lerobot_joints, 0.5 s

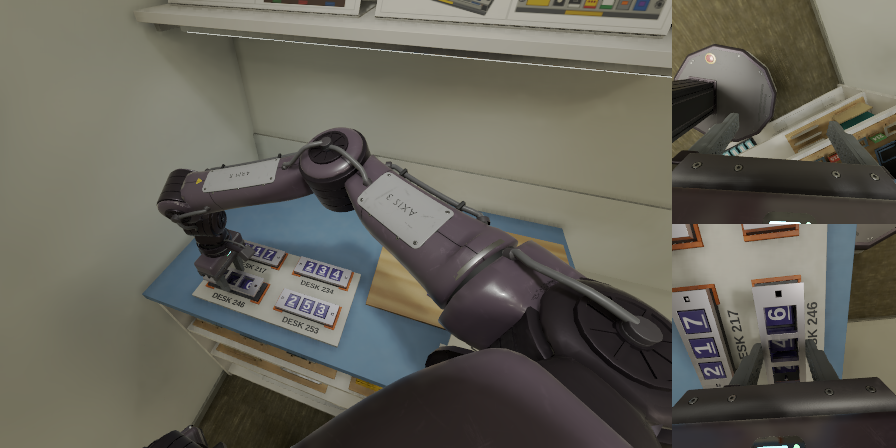R joints 90 4 -113 56 -71 13 108, 579 -43 56, 0 0 -100, -59 81 0, 51. L joints -33 9 -20 138 -39 -106 -26, 240 122 30, 7 9 -99, 99 7 7, 110. Torso joints 711. Base. Head -34 46. Camera 121 -45 643, 57 -39 -72, -57 -82 0
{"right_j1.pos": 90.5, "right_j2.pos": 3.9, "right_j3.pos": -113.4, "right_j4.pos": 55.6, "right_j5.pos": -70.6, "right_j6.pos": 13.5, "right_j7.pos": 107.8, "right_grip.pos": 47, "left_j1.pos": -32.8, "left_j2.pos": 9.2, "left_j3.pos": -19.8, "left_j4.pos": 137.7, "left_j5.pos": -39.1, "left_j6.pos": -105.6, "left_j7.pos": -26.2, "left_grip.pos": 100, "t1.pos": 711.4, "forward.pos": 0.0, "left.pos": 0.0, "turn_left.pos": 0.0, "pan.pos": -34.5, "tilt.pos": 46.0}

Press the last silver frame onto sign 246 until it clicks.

{"right_j1.pos": 90.5, "right_j2.pos": 4.3, "right_j3.pos": -113.3, "right_j4.pos": 56.0, "right_j5.pos": -70.5, "right_j6.pos": 13.3, "right_j7.pos": 107.7, "right_grip.pos": 38, "left_j1.pos": -32.8, "left_j2.pos": 9.1, "left_j3.pos": -19.7, "left_j4.pos": 137.7, "left_j5.pos": -39.1, "left_j6.pos": -105.7, "left_j7.pos": -26.3, "left_grip.pos": 100, "t1.pos": 711.5, "forward.pos": 0.0, "left.pos": 0.0, "turn_left.pos": 0.0, "pan.pos": -34.5, "tilt.pos": 46.0}
